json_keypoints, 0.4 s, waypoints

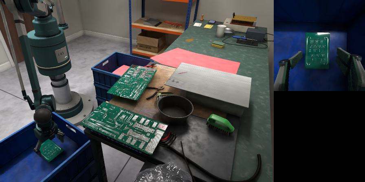R 572 -610 424, -22 3 -97, 14 99 0, 135. Camera 1424 -1038 1412, -39 71 -58, 88 47 0
{"arm": {"points": [598.7, -613.4, 541.2, 561.2, -686.2, 424.2, 582.6, -532.9, 424.3]}}

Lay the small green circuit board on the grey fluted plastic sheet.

{"arm": {"points": [608.6, -623.0, 525.0, 571.1, -695.8, 408.1, 592.5, -542.4, 408.2]}}
